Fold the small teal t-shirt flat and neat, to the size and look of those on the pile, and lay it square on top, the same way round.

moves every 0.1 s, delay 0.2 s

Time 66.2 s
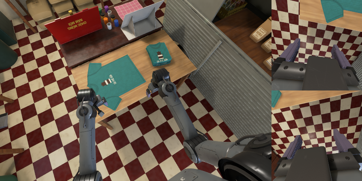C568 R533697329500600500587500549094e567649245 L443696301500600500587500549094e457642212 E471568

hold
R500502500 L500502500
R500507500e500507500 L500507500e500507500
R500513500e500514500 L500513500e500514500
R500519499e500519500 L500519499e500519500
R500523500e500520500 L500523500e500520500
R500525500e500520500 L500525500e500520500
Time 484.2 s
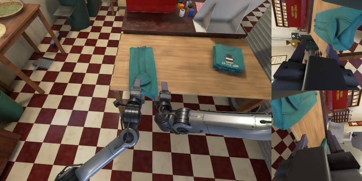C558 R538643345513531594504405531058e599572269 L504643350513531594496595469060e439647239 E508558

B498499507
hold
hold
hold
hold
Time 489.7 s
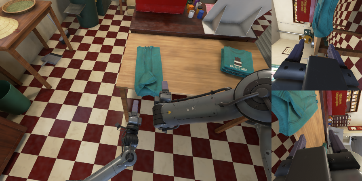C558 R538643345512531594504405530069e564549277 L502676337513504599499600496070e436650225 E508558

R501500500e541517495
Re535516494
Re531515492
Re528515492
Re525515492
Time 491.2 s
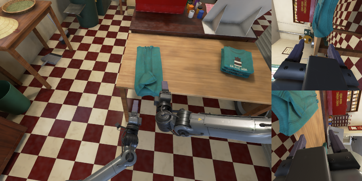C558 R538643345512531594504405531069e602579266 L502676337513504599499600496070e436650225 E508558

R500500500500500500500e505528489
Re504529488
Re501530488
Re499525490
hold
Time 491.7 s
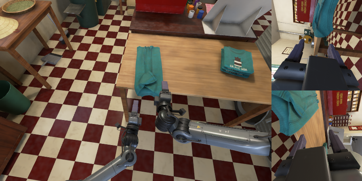C558 R538643345512531594504405531069e605595259 L502675337513504599499600496070e436650225 E508558

hold
hold
Re500504498
R499500500e499517491
Re498527486
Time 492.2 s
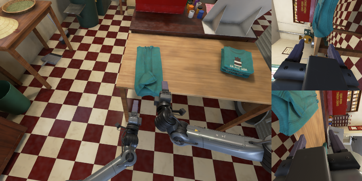C558 R538643345512531594504405531069e605599258 L502676337513504599499600496070e436650225 E508558

Re496530484
Re495530483
Re493529482
Re491529481
Re488530480
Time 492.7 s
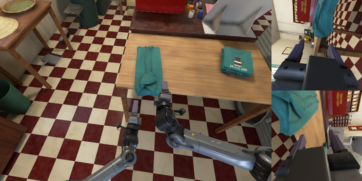C558 R538643345512531594504405531069e602614249 L502675337513504599499600496070e436650225 E508558

R499500500e486530479
Re484528478
Re482527477
Re479527477
Re470535469
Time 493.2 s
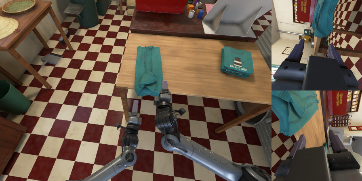C558 R538643345512531594504405531069e595629239 L502676337513504599499600496070e436650225 E508558

R499502498500500500500e470528472
Re467527472
R501502499
hold
hold
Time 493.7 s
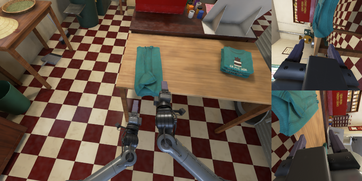C558 R538643345512531594504405531069e582641227 L502676337513504599499600496070e436650226 E508558

hold
hold
R499503500e498504498 L499502500
R500508500e498510498 L500508500e501509500
R500516500e499517499 L500517500e501516500
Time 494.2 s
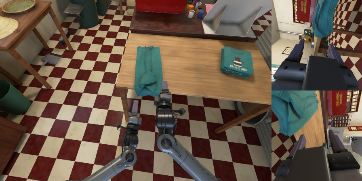C558 R538643345512531594504405530069e582642226 L502676337513504599499600496070e436651225 E508558

R501523500e500520499 L500523500e502520500
R500525500e500521499 L500524500e502520500
R500523500e500520499 L500523500e502520501
R500519500e500520500 L500520500e501520501
R500517500e501520501 L500517500e499520500
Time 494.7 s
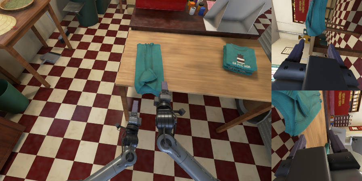C558 R538645346512531594504405531069e582643226 L501677337513504599499600496070e437651225 E508558

R500512500e501518502 L500512500e498519500
Le499510500
hold
hold
hold
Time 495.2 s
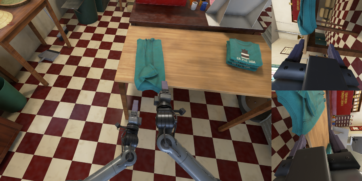C558 R538643345512531594504405530069e582641226 L502675337513504599499600497070e436650225 E508558

hold
R500503498501500500500 L500500501501500500500
R500506497503500500500 L500499502502500499500
R501511496506500499500 L500499504503500499500
R501514495507500499500 L501499505504500500500
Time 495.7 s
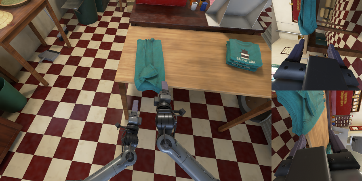C558 R538644345512529595504404528069e582642225 L502675338513502599500600498070e436650226 E508558

R501516494508500499500 L501498506505500500500
R501517495510500499500 L500498507505500499497
R501517495510500499500 L500498507505499499500
R501518496510500499500 L500498507505499499500
R501518497510500499500 L500498508506500499500
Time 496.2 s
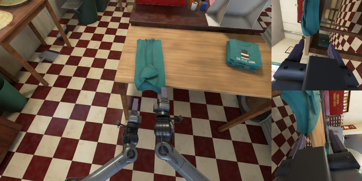C558 R539653342513512598502401512069e582644220 L502674341513493599501600507070e440650229 E508558

R502517498510500499497 L500498508506500499500
R502517500511500498497 L500497507505500499500
R502517500511500498500 L500498507505500499500
R501516501511500499500 L500499507506500500500
R502516502510500499500 L501498507506500500497
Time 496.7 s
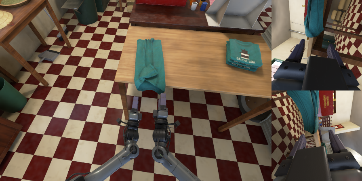C558 R540663341512491599499400492066e576646219 L502673345512482598503598518067e446648232 E508558

R502515503510500499500 L500497507505500499500
R502513502509501499500 L500498506504500499497
R501510502506501499500 L500499504503500500497
R501506502504500499500 L500500502
R501503501
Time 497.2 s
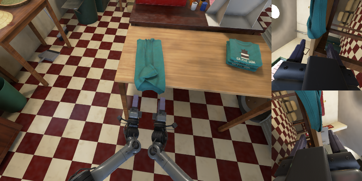C558 R540670342513474596497403474066e564646223 L502672348512473596503596527064e452646236 E508558

hold
hold
hold
hold
Le500498508
Le501495514
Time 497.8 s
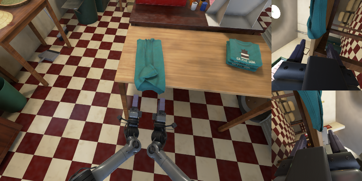C558 R540671342512473595496404473066e562646224 L502672349512473595503596527064e452646237 E508558

Le501495515
L500500500e502494519
Le502491524
Le503493516
Le505494511
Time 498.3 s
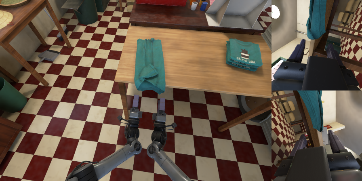C558 R541671342512473595496404473066e562646224 L502672349512473595503596527064e452643244 E508558

Le504494512
hold
Le505495510
Le504495510
L500500499500500500500e506493514
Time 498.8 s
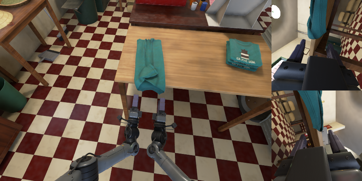C558 R540671342512473595496404473066e562646224 L502672349512473595503596527064e453641249 E508558

L499498501e505495510
Le503497506
Le501497506
L501501500500500500500e501496507
Le501496508
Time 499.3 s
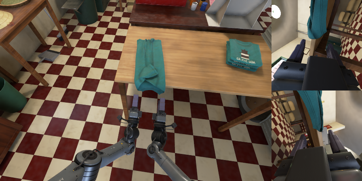C558 R541671342512473595496404473066e562646224 L502672349512473595504596527064e455638254 E508558

hold
Le498495508
Le498493511
L499499500e498492510
R500500501 L500500501e499493509
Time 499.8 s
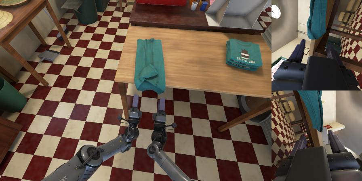C558 R541671342512473595496404473066e562646224 L502672349512472595504596527064e455635258 E508558

R500500502 L500500502e501496506
R501500504 L501500504e502498502
R501499507501500500500 L502500506500500500500e504500499
R500499510 L502499508501500500500e505501497
R500499512501500500500 L503500509
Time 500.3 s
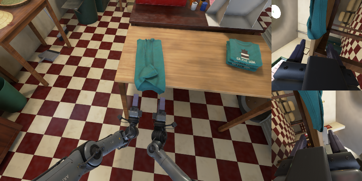C558 R541671344512472595496404472066e560645226 L503672351512472595504596528064e455633260 E508558

R501499513 L504499510501500500500
R501499513501500500500 L504498511
R502499513 L503498510
R500499511501500500500 L502497510501500500500
R500497509501500500497 L501496508e503498501
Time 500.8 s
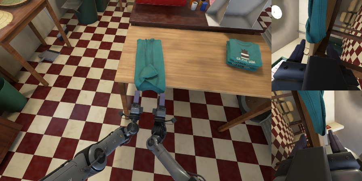C558 R541671351512470595496405471066e554642232 L504671356512470595504596529064e460634258 E508558

R500497506 L501496505e497495508
R501495504499500500496 L500495505499500500497e495494511
R501491504 L500492504498500500500e492493513
R501489503498500500500 L501489503e489492515
R500488503 L501487503499500500500e488491516
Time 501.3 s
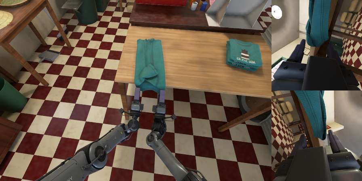C558 R541668355512470595496405470062e555641234 L505668359512471595504596529064e458631261 E508558

R500488502498500500495 L500487502499500500493e486490515
R500487502497500501500 L500488502497500500500e484489516
R500489501496500501496 L500489502496500501496e482488517
R500490501496500500500 L500489501496500501500e483489515
R500490500496500500497 L500489501496500500497e484489513
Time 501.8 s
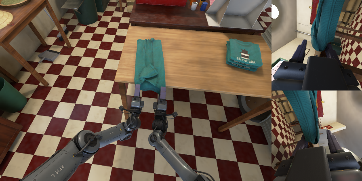C558 R541661356513476596497403476053e564642232 L505661361512476596503597524053e450625271 E508558

R500490500495500501500 L500490501496500500500e485490511
R500491501495500501496e516498500 L500491501495500501496e484490511
R501492502494500501500e515497501 L500492502494500501500
R501493503493500501497 L500492503493500501497
R500493502493499501500 L500493502493501501500
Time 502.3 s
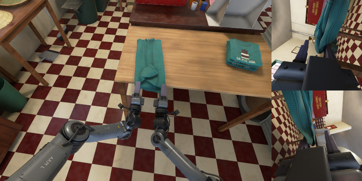C558 R542656356513486598498401486046e573642231 L505656361512486598502599514046e441619278 E508558

R500494501494499501500 L500495501494501501500
R500496501495500500500 L501496501495500501500
R501497501496500500497 L501497501496500500497
R500497502497500500500 L500498501497500500500
L500498501
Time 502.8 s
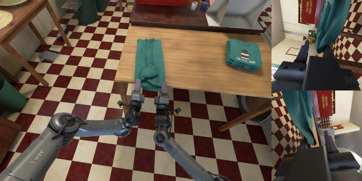C558 R542653357512497599500400497040e578641230 L505653362513497599501600503040e435613282 E508558

hold
R500500500500500501500 L500500500
hold
hold
hold
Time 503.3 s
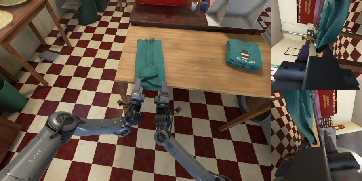C558 R542653358513498599500400498040e578641230 L505652362513498599501600502040e434613282 E508558

L500500499
R500501501499500500496 L500500498
L500499496
R501501502500500500493 L500499495
R500502503 L500499495501500500500
R500502503499500500497 L500499495
R500502503 L500499495501500500500
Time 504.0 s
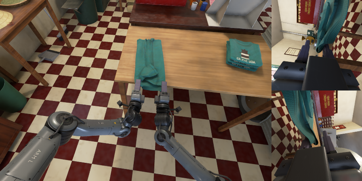C558 R542653358513499599500400499033e577641231 L505652360513498599501600502040e434613282 E508558

R501502503500500500497 L500499495501500499500
R501501502500500500500 L500499495501500499500e501506496
R500501502 L500498495501500500500e499508494
L500499495e499507495
R500501501 L500499497501500500500e500505497
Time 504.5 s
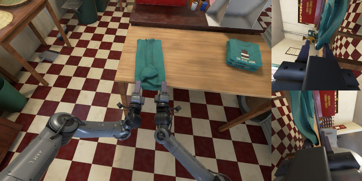C558 R542654360513499599500400499027e577640232 L505652358513496599501600504040e434615280 E508558

L500500499e500504498
hold
hold
hold
hold
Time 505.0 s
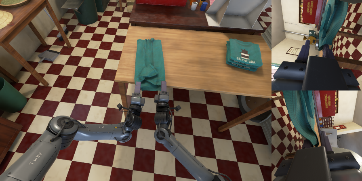C558 R542654360513500599500400500027e576640232 L505651356513495599501600505040e434617279 E508558

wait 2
R500501500499500500497
L499500501e498503498
R500501500500500500494 L497500502e496503497
R500502500500500500490 L496500503
R500503500 L496500504
R500502500500500500493 L497500504500500500497
R500502500 L498500504
